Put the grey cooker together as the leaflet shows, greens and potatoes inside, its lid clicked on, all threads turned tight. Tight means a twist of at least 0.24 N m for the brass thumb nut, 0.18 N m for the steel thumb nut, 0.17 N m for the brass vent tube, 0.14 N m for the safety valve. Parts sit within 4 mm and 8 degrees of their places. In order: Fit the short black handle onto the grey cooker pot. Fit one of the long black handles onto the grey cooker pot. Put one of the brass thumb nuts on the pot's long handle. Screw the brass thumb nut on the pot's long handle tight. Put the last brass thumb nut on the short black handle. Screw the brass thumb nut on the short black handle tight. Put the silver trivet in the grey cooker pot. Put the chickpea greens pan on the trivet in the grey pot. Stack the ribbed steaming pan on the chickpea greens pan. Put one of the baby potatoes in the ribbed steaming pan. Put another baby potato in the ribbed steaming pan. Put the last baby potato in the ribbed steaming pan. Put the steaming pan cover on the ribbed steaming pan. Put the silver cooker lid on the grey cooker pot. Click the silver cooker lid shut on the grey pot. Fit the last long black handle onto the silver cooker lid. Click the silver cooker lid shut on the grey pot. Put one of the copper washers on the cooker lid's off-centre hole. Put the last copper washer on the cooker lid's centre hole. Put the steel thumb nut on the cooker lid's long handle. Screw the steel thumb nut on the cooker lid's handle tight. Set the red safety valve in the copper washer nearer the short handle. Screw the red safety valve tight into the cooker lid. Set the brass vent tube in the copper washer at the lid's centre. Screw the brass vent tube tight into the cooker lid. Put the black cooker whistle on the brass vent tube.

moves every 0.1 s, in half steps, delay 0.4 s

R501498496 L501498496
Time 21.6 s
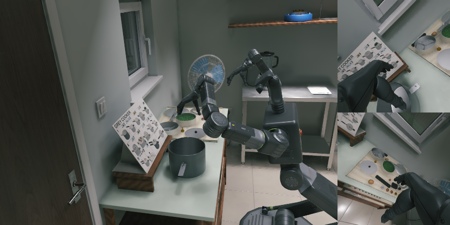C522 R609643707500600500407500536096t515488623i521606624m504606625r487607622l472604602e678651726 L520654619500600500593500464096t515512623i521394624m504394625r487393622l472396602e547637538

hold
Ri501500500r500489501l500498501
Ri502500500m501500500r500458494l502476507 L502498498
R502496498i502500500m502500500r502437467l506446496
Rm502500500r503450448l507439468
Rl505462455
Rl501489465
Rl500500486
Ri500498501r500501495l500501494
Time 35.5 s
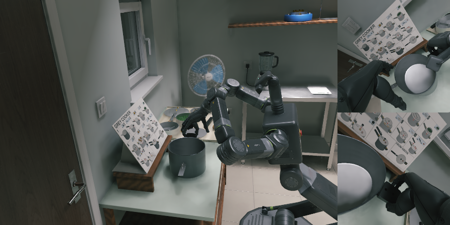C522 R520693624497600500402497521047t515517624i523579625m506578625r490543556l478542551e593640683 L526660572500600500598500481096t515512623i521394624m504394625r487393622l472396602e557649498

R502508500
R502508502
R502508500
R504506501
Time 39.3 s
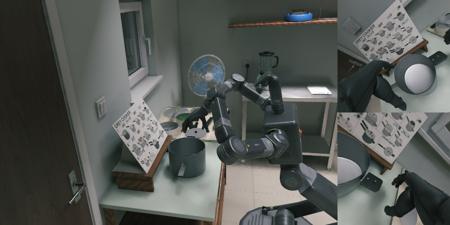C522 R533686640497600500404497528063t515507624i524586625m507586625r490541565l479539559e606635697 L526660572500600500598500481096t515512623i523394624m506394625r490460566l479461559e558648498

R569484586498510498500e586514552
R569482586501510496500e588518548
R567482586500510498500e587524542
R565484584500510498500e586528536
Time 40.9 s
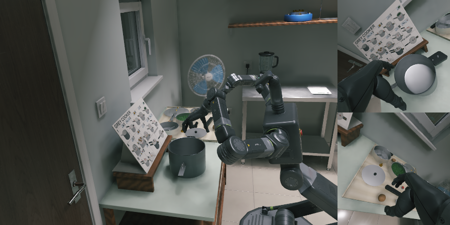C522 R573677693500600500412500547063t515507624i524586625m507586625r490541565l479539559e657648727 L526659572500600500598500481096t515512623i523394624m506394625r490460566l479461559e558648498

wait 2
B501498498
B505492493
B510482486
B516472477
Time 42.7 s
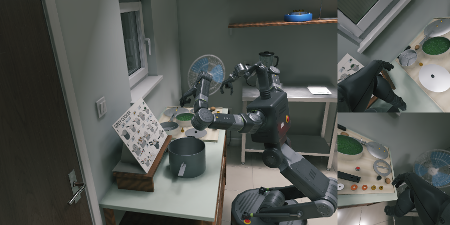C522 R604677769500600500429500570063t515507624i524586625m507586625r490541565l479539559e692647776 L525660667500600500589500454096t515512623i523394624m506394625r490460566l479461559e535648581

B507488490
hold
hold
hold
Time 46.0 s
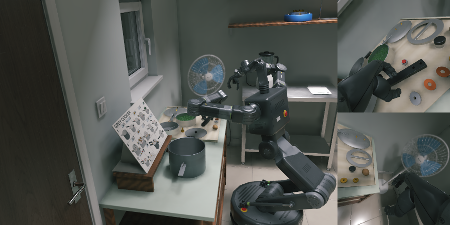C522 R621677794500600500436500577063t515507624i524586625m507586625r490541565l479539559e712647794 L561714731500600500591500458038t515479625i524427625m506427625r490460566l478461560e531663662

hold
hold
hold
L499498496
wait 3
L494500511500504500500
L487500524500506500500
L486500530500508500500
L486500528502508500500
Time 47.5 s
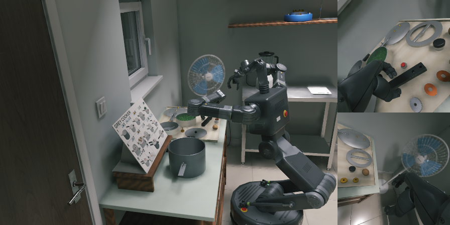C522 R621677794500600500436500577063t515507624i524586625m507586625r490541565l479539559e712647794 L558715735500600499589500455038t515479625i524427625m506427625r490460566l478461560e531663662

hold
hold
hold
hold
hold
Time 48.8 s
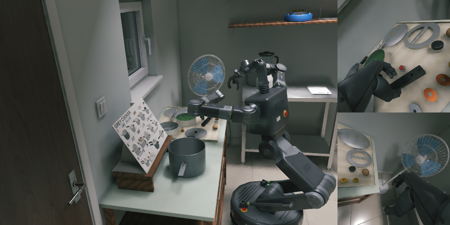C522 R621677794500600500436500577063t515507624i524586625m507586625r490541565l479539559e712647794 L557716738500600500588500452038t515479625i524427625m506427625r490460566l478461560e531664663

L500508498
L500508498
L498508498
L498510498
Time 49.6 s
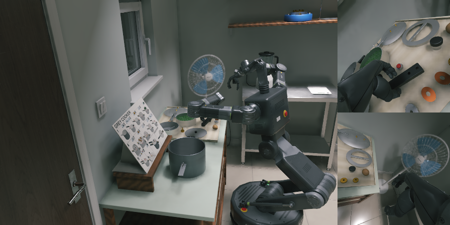C522 R621677794500600500436500577063t515507624i524586625m507586625r490541565l479539559e712647794 L558721738500600500588500452038t515479625i524427625m506427625r490460566l478461560e531667663

Lt500494500i500505500m500506500
Li500511500m500510500
Lt500494500m500505500
Lt500495500i500505500m500505500
L500498498t500495498i500500499m500502499
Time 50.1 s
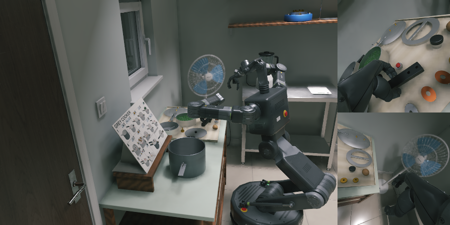C522 R621677794500600500436500577063t515507624i524586625m507586625r490541565l479539559e712647794 L558722738500600500588500452038t515479625i524427625m506427625r490460566l478461560e531668663

Lt501486496i499504498m500506497r500500497l501500498
Lt502479493i499509497m500509496
Lt502479494i499510497m500510496r500500497l501499497
Lr500500497l501499497
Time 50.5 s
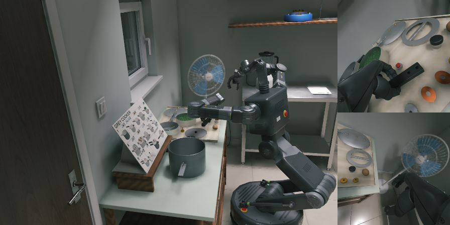C522 R621677794500600500436500577063t515507624i524586625m507586625r490541565l479539559e712647794 L558722738500600500588500452026t515475625i524435626m506434626r490460566l478461560e531668663

Lt501480494i498510497r500500497
Lr500500497l500500498
Lr500500497l500500498
hold
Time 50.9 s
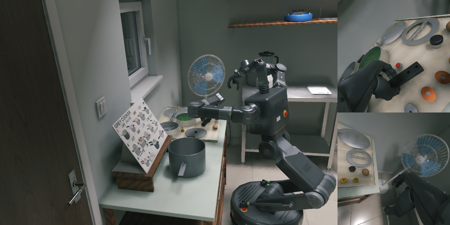C522 R621677794500600500436500577063t515507624i524586625m507586625r490541565l479539559e712647794 L558722738500600500588500452023t516472624i524435625m507435625r490460564l479461557e531668663

L500494498r500499497l500499498
L500482498e500484500
L500464498
L500438498r500499499l500499498
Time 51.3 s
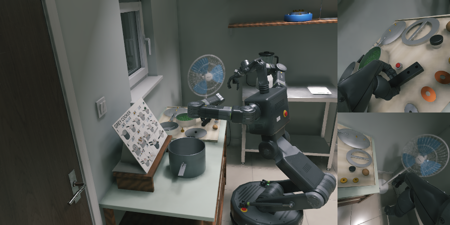C522 R621677794500600500436500577063t515507624i524586625m507586625r490541565l479539559e712647794 L558722738500600500588500452023t515472624i523435625m507435625r490460560l479460554e531668663

L500416498
L501402496
L501396496r500499499e509446495
L500394498e511440493
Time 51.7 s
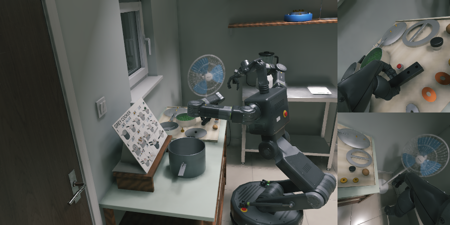C522 R621677794500600500436500577063t515507624i524586625m507586625r490541565l479539559e712648794 L558719738500600500588500452023t515472624i523435625m507435625r490459557l478459552e531665663

L500392498e519420491
L500394498e524420489
L500394498e526420483
L500392498e528428486
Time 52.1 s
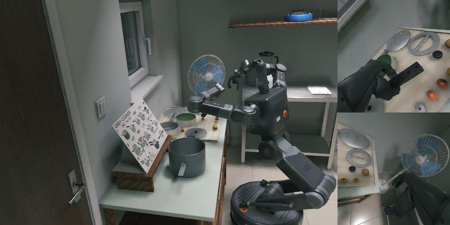C522 R621677794500600500436500577063t515507624i524586625m507586625r490541565l479539559e712648794 L558700738500600500588500452023t515472624i523435625m507435625r490458556l478458551e532656662

L500394498e532430486
L500400498e534436488
L501410496e529450492
L501432496e521468497
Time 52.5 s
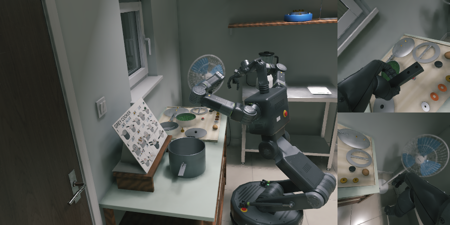C522 R621677794500600500436500577063t515507624i524586625m507586625r490541565l479539559e712647794 L558678738500600500588500452023t515472624i523435625m507435625r490458556l478458551e536640660

L498452498e517474494
L498476498e511484495
Le506492497
L501498496
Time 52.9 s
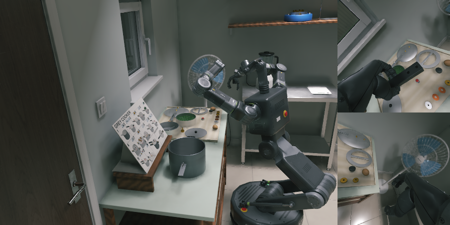C522 R621677794500600500436500577063t515507624i524586625m507586625r490541565l479539559e712647794 L558658738500600500588500452023t515472624i523435625m507435625r490458556l478458551e543627658

hold
hold
hold
Le495508507
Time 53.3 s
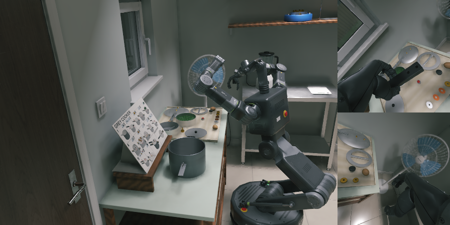C522 R621677794500600500436500577063t515507624i524586625m507586625r490541565l479539559e712648794 L558652738500600500588500452023t515472624i523435625m507435625r490458556l478458551e545623657

hold
Le493512509
hold
hold
hold
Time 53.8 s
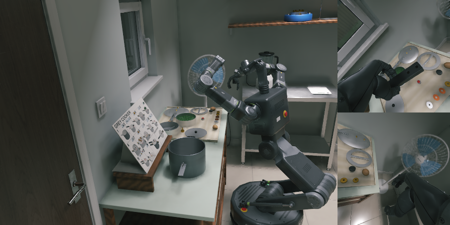C522 R621677794500600500436500577063t515507624i524586625m507586625r490541565l479539559e712648794 L558652738500600500588500452023t515472624i523435625m507435625r490458556l478458551e545624657

B498499506
B493496521
B488493539
B483490553
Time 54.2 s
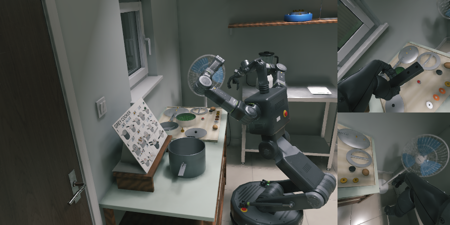C522 R621677794500600500436500577063t515507624i524586625m507586625r490541565l479539559e712647794 L558652738500600500588500452023t515472624i523435625m507435625r490458556l478458551e544625658

B481489560
B481489560
B484491551
B489493537
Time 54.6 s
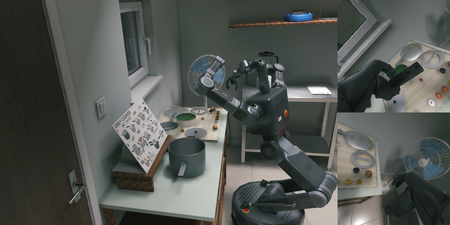C522 R616677791500600500432500573063t515507624i524586625m507586625r490541565l479539559e707647796 L556653731500600500591500458023t515472624i523435625m507435625r490458556l478458551e548625650

B495496519
hold
hold
hold
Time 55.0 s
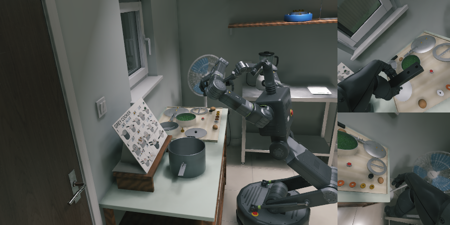C522 R605676780500600500420500560063t515507624i524586625m507586625r490541565l479539559e693647800 L557652710500600500597500474023t515472624i523435625m507435625r490458556l478458551e562625629

hold
hold
hold
hold
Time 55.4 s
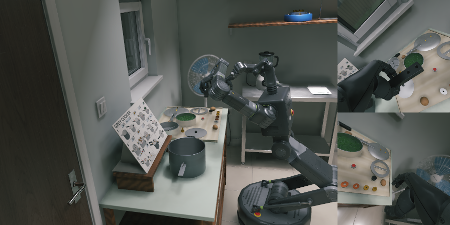C522 R602677778500600500418500558063t515507624i524586625m507586625r490541565l479539559e690647801 L556653707500600500597500477023t515472624i523435625m507435625r490458556l478458551e565625626

L495502479e503496478
L488504458e506492452
L479508431e502504428
L474512410
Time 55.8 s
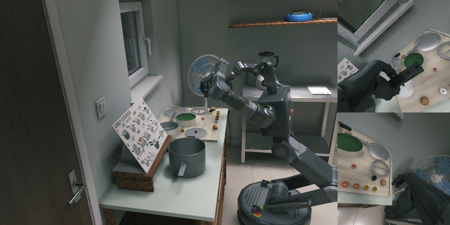C522 R603677778500600500418500558063t515507624i524586625m507586625r490541565l479539559e690647801 L557652707500600500597500477023t515472624i523435625m507435625r490458556l478458551e565625626

L468516397
L466518392
L464518390
L467518389e516550397
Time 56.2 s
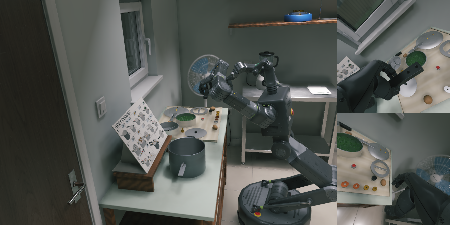C522 R603677778500600500418500558063t515507624i524586625m507586625r490541565l479539559e690647801 L554654699500600500597500477023t515472624i523435625m507435625r490458556l478458551e565625617

L466518390e523550404
L466518390e529554407
L466518390e532560414
L466518390e537560420
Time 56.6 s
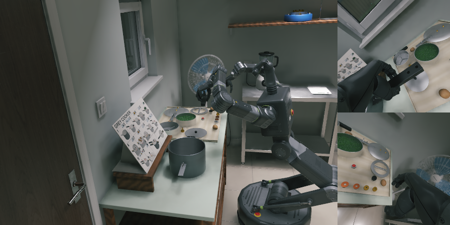C522 R603677778500600500418500558063t515507624i524586625m507586625r490541565l479539559e690647801 L547658678500600500597500477023t515472624i523435625m507435625r490458556l478458551e565634597

L466518392e542558427
L466516392t503481494i499510497m499511496r499499500
L466516392
L466518390
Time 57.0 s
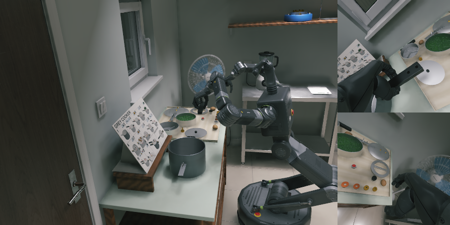C522 R603677778500600500418500558063t515507624i524586625m507586625r490541565l479539559e690647801 L540662655500600500597500477023t515472624i523435625m507435625r490458556l478458551e571646577

L466518390
L466518390
L466518392
L468516393t500480494m499509496
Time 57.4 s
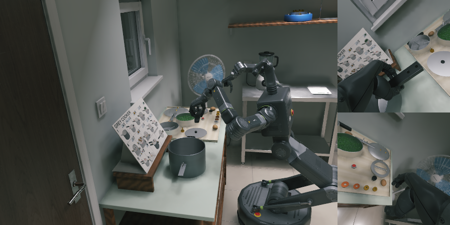C522 R603677778500600500418500558063t515507624i524586625m507586625r490541565l479539559e690647801 L533666633500600500597500477023t516473624i524435625m506435625r490457556l478458551e580658563

L468516395
L468518393500498502500
L466518394
L466516392
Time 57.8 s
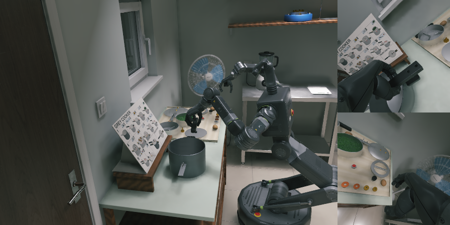C522 R603677778500600500418500558063t515507624i524586625m507586625r490541565l479539559e690647801 L525671610500600500597500477023t517473624i524435625m506435625r490457556l478458551e589668555

L468516395
L468518393
L468516395
L466516394
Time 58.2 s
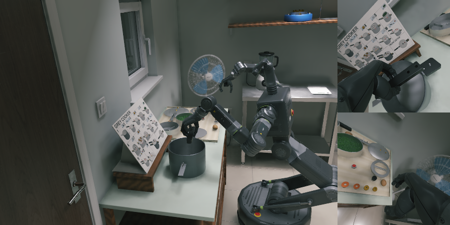C522 R603677778500600500418500558063t515507624i524586625m507586625r490541565l479539559e690647801 L518675588500600500597500478023t516473624i524435625m505435625r490457556l478458551e596674551

L466516394
L468516397
L469518403
L471522413
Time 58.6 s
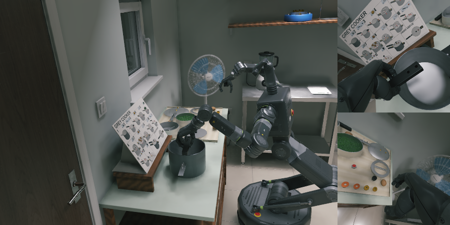C522 R603677777500600500418500558063t515507624i524586625m507586625r490541565l479539559e690647801 L511679565500600501598500478023t516473624i524435625m505435625r490457556l478458551e597674550

L482528443
L493530477
L499518496
hold
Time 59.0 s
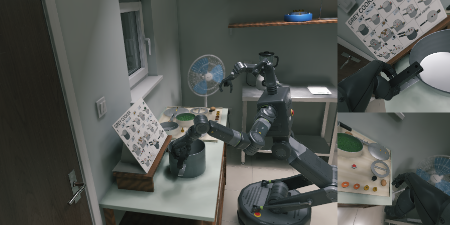C522 R603676777500600500418500558063t515507624i524586625m507586625r490541565l479539559e690647801 L504683544500600501597500478023t516473624i524435625m505435625r490457556l478458551e593671553

hold
hold
hold
hold
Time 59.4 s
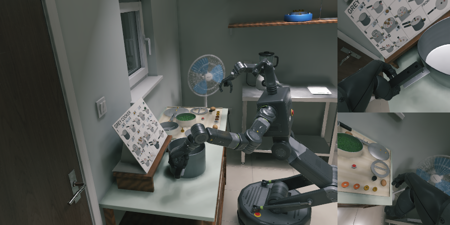C522 R603677778500600500418500558063t515507624i524586625m507586625r490541565l479539559e690648801 L502690535500600500598500478023t516473624i524435625m505435625r490457556l478458551e591670554

hold
L503494505
Lt500480494m500509497
hold
L504496503
hold
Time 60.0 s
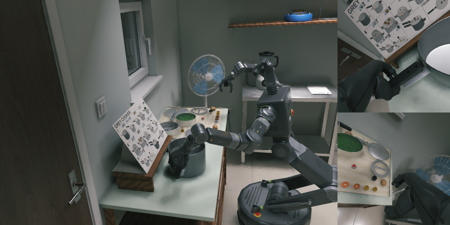C522 R603677778500600500418500558063t515507624i524586625m507586625r490541565l479539559e690647801 L502690536499600500598501478023t516473624i524435625m505435625r490457556l478458551e591670554

hold
hold
hold
hold
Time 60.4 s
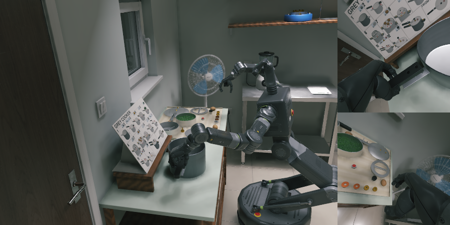C522 R603677778500600500418500558063t515507624i524586625m507586625r490541565l479539559e690647801 L502689536499600500598501478023t515472624i524435625m506435625r490457556l478458551e591670554

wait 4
L502498502
L503502506500498502500
L505504509
L505506509
L503506505500500502500
L502508502
L502508502
L502508502
